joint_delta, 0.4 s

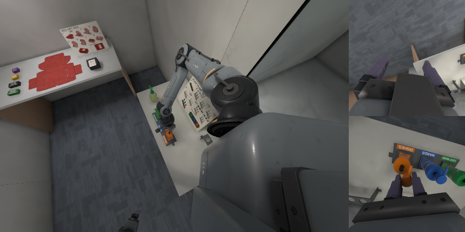R joints 55 61 -114 108 -40 -31 -113, 259 -323 206, 0 0 -100, 86 -51 0, 28. L joints -20 2 -3 122 3 -103 1, 315 235 314, 0 0 -100, 0 -100 0, 94. Torso joints 761. Base. Head -80 66. Camera 170 -58 1071, 7 -40 -91, -98 -18 0

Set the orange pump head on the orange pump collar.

R486520495503563517450492 L499500500500500500500500 E501500
